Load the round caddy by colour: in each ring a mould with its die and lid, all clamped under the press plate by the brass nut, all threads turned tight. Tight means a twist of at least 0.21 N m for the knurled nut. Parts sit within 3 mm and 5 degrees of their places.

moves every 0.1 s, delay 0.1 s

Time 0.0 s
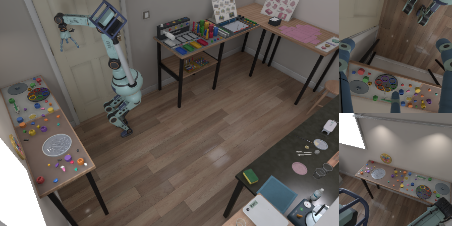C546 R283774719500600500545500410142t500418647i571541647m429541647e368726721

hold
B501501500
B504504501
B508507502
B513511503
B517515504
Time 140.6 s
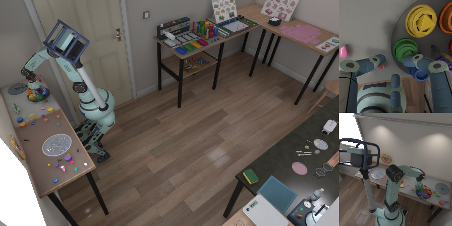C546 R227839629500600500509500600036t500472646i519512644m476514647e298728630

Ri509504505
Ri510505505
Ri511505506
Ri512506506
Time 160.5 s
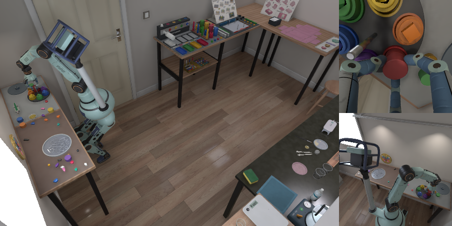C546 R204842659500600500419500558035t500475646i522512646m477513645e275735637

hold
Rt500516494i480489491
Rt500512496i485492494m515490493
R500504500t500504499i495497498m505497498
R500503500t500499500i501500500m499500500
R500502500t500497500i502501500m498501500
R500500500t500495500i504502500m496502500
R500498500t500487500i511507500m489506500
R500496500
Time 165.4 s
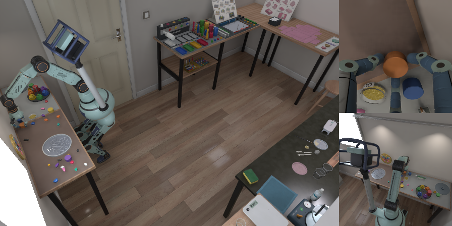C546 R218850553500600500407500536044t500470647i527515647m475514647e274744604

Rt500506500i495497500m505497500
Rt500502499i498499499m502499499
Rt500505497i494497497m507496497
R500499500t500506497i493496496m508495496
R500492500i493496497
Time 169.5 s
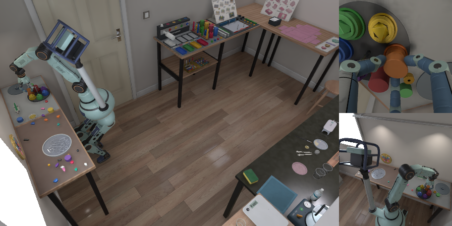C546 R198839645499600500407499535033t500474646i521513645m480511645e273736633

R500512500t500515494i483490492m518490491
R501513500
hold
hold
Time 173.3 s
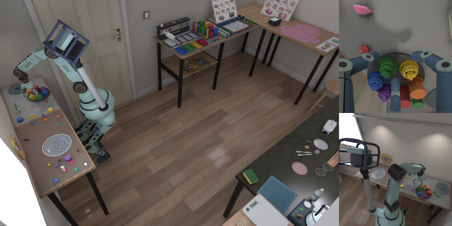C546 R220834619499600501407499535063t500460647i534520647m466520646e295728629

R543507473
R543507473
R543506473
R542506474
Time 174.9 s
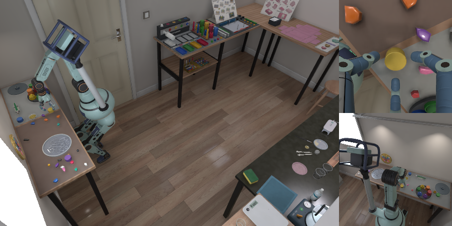C546 R258846595500600500407500536058t500463647i532518647m468519646e310725636

R500514500t500505500i495497500m504498500
R500510500t500505500i495497500m504498500
R500504500t500505500m504498500
Rt500505500i495497500m504497500
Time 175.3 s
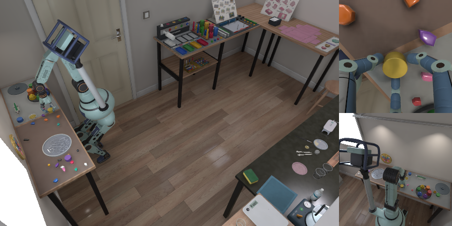C546 R258850595500600500407500536046t500469647i526515647m472516646e306726633

Rt500505500i495497500m504497500
Rt500505500i495497500m504498500
Rt500502499i498499499m501499499
Rt500505498i494496497m506497498
Rt500506497i492495496m507496497
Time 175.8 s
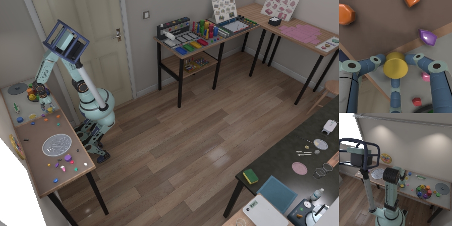C546 R258850595500600500407500536040t500473647i523514647m475515647e306726633

R500499500i493495497
R499491501t500505498
R497482502500501500500t500504499i495496498m505497498
R488475508500502500500t500503499i496497498m504498499
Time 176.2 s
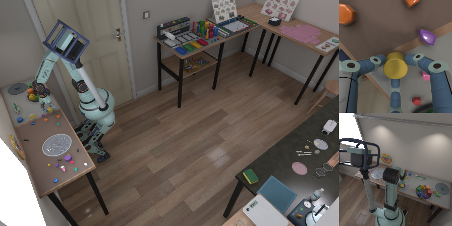C546 R258849596500600500407500536038t500473646i523513646m476514646e307726633

R478473516500503500500
R467478523500504500500i495498498
R460485528500505500500t500504499i494497498m505497498
R456489530501505500500t500505499m506496498
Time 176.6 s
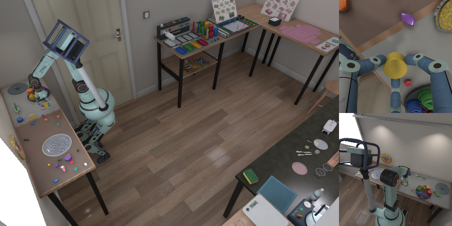C546 R249838602500600499408501540038t500473646i523513646m476514646e311725635

R456491531501504500500i494496498
R456492531501504501500
R456492531501505501500t500505498
R456492530501505501500
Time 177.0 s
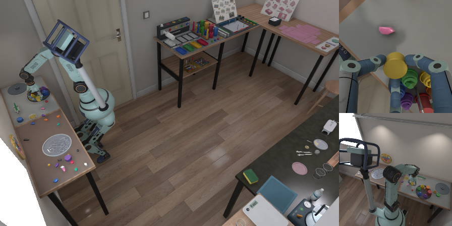C546 R230834615501600499411501546038t500473647i522513646m476514646e303727630

R457493530501504500500
R462497527501504500500
R468501522500503501500
R479506514500502501500
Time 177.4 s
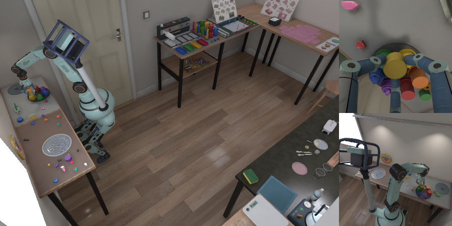C546 R212831628501600500414501552037t500474646i522513646m476514646e289730629

R489509508501502501500t500504499i495498499
R495508503t500503499m504498499
R499505501i496498499
hold
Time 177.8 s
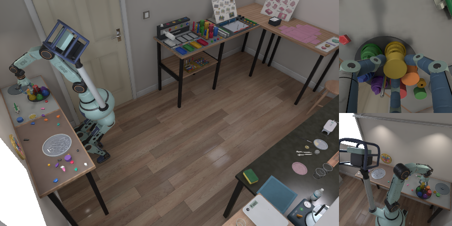C546 R206834632500600500416500554038t500474646i522513647m476514646e283732630

R500501500
hold
hold
R500504500t500504499i494497498m506497498
R500509500t500508497i489494496m511494496
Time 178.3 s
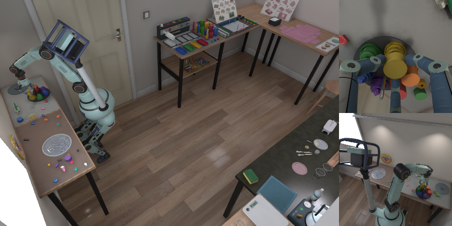C546 R206835632500600500416500554038t500473646i522513647m476514646e283732630

R500511500t500511496i486492494m514492494
R500509500
R500508500
R500507500
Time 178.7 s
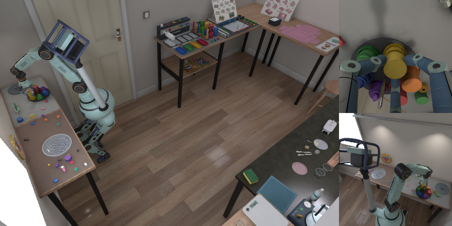C546 R206839632500600500416500554036t500475646i522513646m477514646e281733630

R500508500t500510496i486492493m514492494
R500510500t500511496i483490492m516490493
R500511500t500512496i482489491m518489492
R499510500t500513495i481490490m519489491
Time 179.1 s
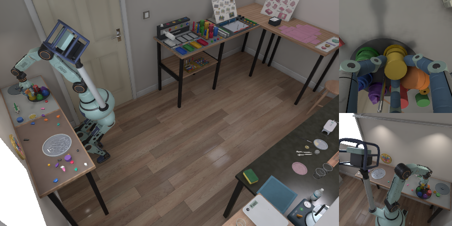C546 R206841632500600500416500554034t500475645i521512646m477513645e280733630

Rt500514495i482489491m518490492
hold
R499508500
hold
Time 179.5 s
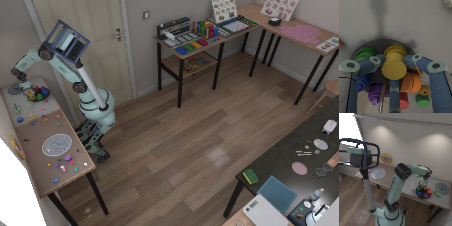C546 R206841632500600500416500554035t500473646i520511645m477511645e280733630

hold
R498504500
R498500501
R498500502
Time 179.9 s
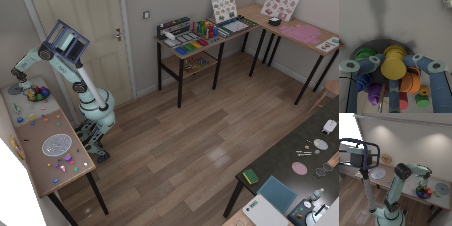C546 R206841632499600500416499554036t500471647i521512645m476510644e280733630

R498501502
R499504501
R499507501
R499508500
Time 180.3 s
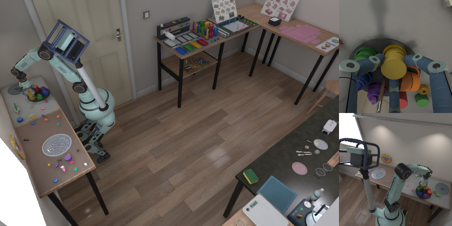C546 R206841632500600500416500554037t500471647i521512645m476510645e280733630

R500508500
hold
hold
R501504500t500509497i490494496m510496497
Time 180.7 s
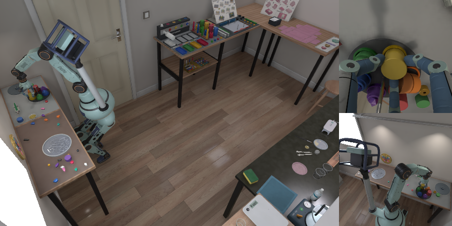C546 R205842632499600500416499554037t500472647i521512646m476510645e279734630

R501502499t500499500i499500500m500499500
R502501499t500498500i502501500m498501500
R503499498t500496500i503501500m497502500
R503498498t500493499i508504500m494505500
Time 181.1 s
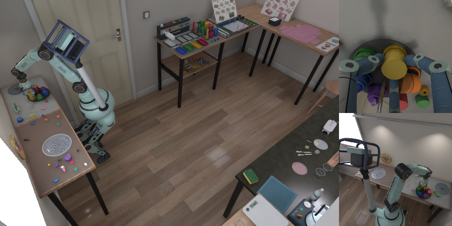C546 R206841632500600500416500554041t500470647i523514646m474511645e280733630

R503495499i510505500m493507501
R501488499503499500500t500497500i507504501
R500482500506497502500m498503501
R500481500511494503500i500500501
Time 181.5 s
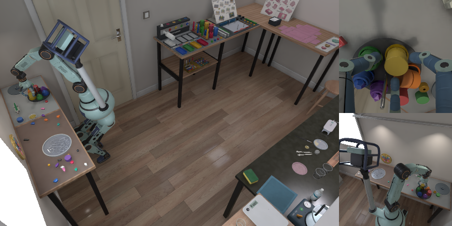C546 R207838631499600503415498553057t500464646i532518646m468518646e282733629

R499484502515492504500
R498489503516492504500
R498494505517492503500
R497499507518492503500
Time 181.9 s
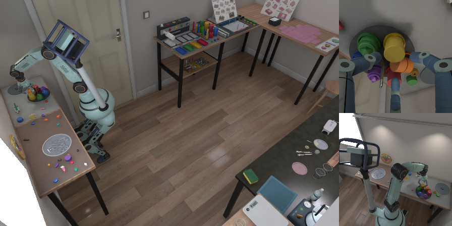C546 R206832633492597524410483541057t500464647i531518647m468518646e287731628

R496504508518492502500
R497507509517492501500
R497508508516493501500
R498506506511495501500
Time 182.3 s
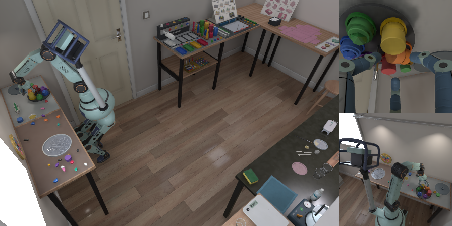C546 R204833638486587547407472524057t500464647i531518647m468518646e285732626

R499504503506498501500
hold
hold
hold
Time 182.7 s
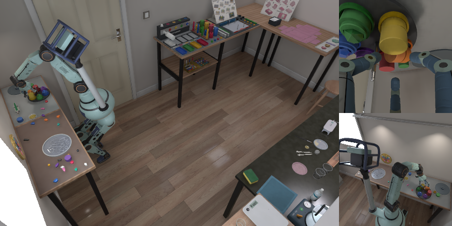C546 R204834639483583553407470518057t500464647i531518647m468518646e283733624

R500504502499499501500
R499508504497498501500
R498512507496498502500
R498515508496498502500
